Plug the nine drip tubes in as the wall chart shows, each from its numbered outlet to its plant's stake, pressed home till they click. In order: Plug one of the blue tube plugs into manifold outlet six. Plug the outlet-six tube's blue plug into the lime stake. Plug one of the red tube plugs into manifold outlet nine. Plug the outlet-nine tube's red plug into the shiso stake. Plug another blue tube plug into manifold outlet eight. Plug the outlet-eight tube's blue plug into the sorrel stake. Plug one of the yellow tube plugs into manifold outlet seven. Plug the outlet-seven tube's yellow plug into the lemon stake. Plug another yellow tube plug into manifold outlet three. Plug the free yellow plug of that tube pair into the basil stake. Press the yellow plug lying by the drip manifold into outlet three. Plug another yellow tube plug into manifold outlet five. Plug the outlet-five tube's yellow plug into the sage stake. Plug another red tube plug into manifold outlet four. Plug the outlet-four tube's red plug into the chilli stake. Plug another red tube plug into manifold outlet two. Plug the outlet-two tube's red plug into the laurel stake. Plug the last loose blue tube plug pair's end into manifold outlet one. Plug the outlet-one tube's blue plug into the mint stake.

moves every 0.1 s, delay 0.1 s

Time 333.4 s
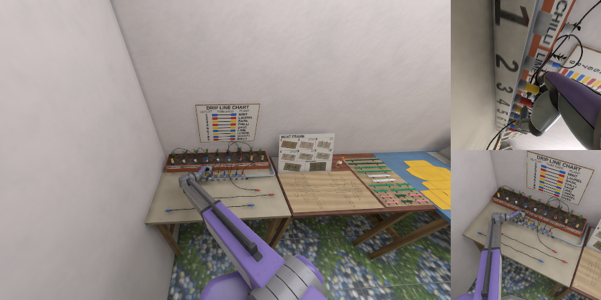C540 R480708428592539508495492600013t516526604i517570605m506536586r492531577l482532569e451678377

Ri500499500l500501502
hold
Ri500499500
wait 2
R500487498
R500474496500500501500t500501500i500498500
R501456495499501503500t500502500i500497499m500500499
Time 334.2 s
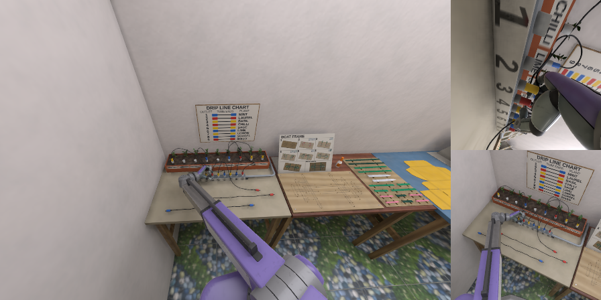C540 R480707428592539508495492600012t517526604i517570605m506536587r491531578l482532570e451677377

R504446495498502505500t500506498i501493497m500499497r500499497l501500498
R510440494498503506500t500501500i500498500m500501500r500500499l500500501
R518440493498503506500i500501501m500501501r500501500
R530446490498503506500r500501501
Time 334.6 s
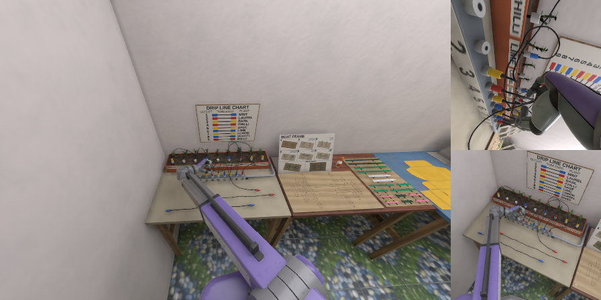C540 R481689426590544506497494600006t517530603i518565604m506536585r491531577l482532569e453659376

R542456487498503505500m500500501
R553470484498503505500
R557483482499502505500
R559496482499502506500
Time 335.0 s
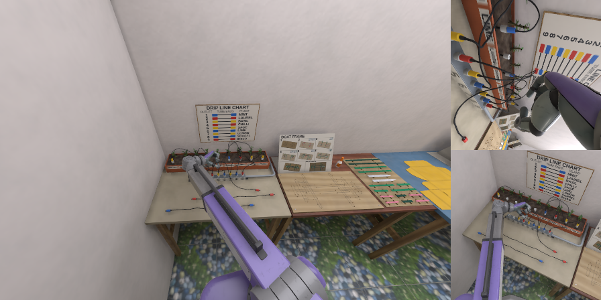C540 R495672422586551501501497600009t517528604i518567605m506537587r491532578l482532570e467640372

R561505482498503506500
R560515482498503506500
R556522483498503505500
R553530484498503506500
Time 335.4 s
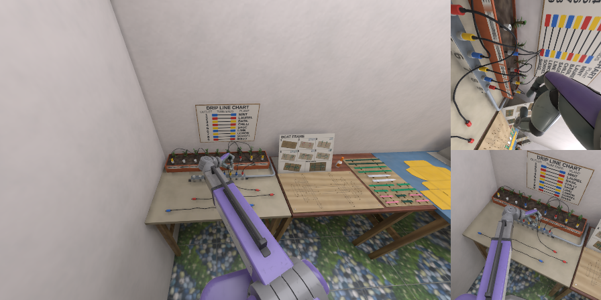C540 R517673415582558497504499600009t517528604i518567605m506536587r491532578l482532570e488638366

R549536485498502506500
R545540487498502506500
R542544487498502506500
R538547489498503506500
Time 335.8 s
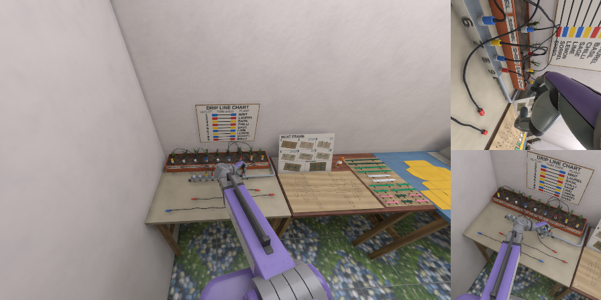C540 R536687409577564493507502600009t517528604i518567605m506536587r491532578l482532570e505646361

R534549490498503506500
R527544492498502505500
R520537494499501504500
R514529496
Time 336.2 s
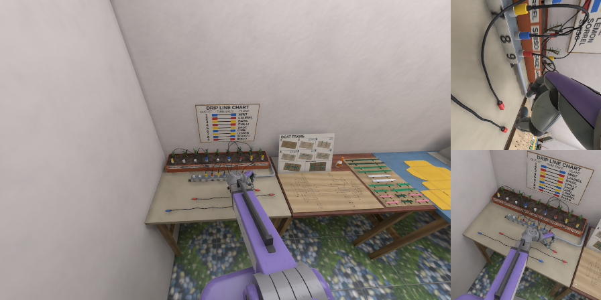C540 R549705405572569489510506599009t517528604i518567605m506536587r491532578l482532570e517658360

R509522497
R505513498500500501500
hold
hold
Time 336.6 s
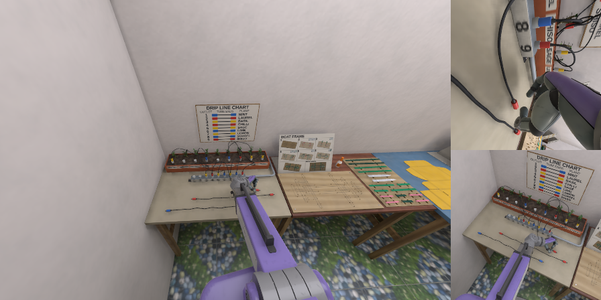C540 R553715404570570488511506599009t517528604i518567605m506536587r491532578l482532570e521665359

R500499500
hold
hold
R506505499
R512511498
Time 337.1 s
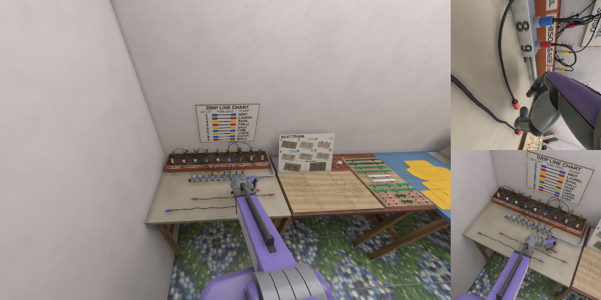C540 R553715404570571488511506599009t517528604i518567605m506536587r491532578l482532570e521665359

R514516497
R511515498
R507514499
R505511499
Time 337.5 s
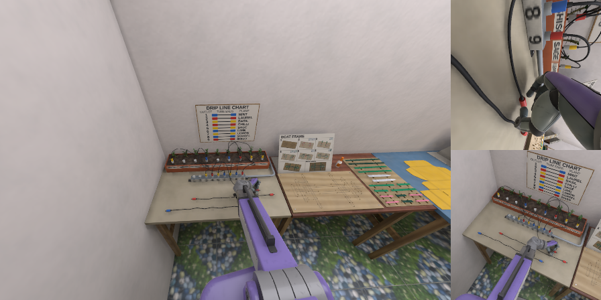C540 R557721403570571488511506599009t517528604i518567605m506536587r491532578l482532570e524669359

R503506499
Rt500502500i500499500
Rt500505500i500496500
hold
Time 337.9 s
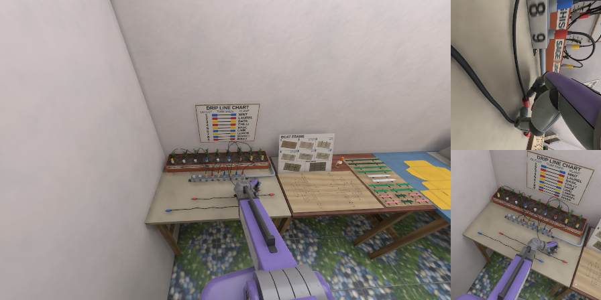C540 R558721406570571489510505599008t517529604i518567604m506536587r491532578l482532570e525670362

hold
Rt500502500
hold
Rt500502500
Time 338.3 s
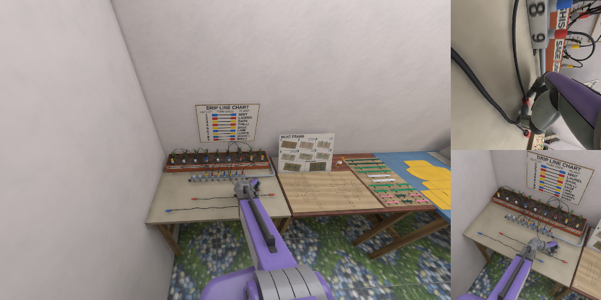C540 R558722404570571489511505599003t517533604i518566604m506536587r491532578l482532570e525671359

Rt500502500
hold
Rt500502500
Ri500501501
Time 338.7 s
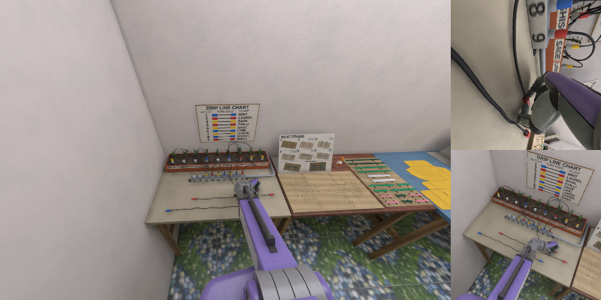C540 R558722404570571489511505599002t517535604i518566604m506536587r491532578l482532570e525671359

hold
Rt501502500
Ri500501501
Rt500501500
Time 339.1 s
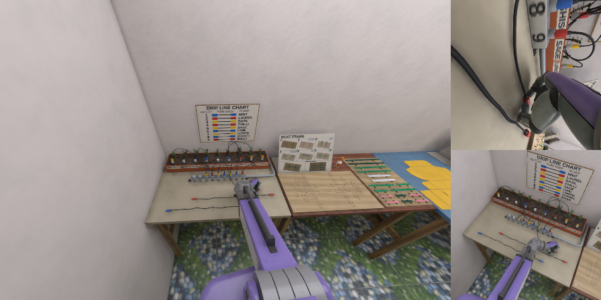C540 R558721406570571489510505599000t518537604i518567604m506536587r491532578l482532570e525670361

Rt500501500
hold
Rt500499500
Rt500501497i500496499m500499499r500499498l501500499
